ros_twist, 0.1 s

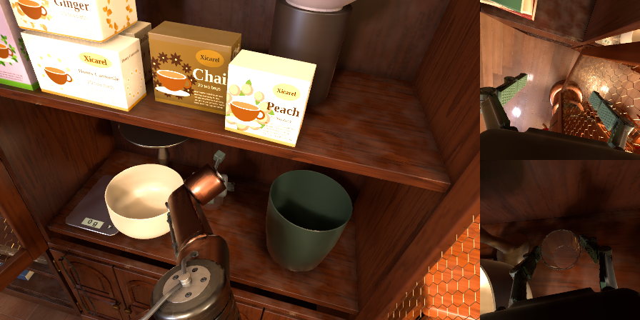R 976 -321 74, 68 15 -72, 21 -98 0, 94. L 561 249 449, 0 0 -100, 0 -100 0, 138. Camera 292 -523 798, 75 13 -65, 24 -97 8

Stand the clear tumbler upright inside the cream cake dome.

right_twist: {linear: {x: 0.005, y: -0.003, z: 0.000}, angular: {x: 0.00, y: 0.00, z: 0.00}}
right_gripper: {position: 0.068}
left_twist: {linear: {x: 0.000, y: 0.000, z: 0.000}, angular: {x: 0.00, y: 0.00, z: 0.00}}
left_gripper: {position: 0.138}
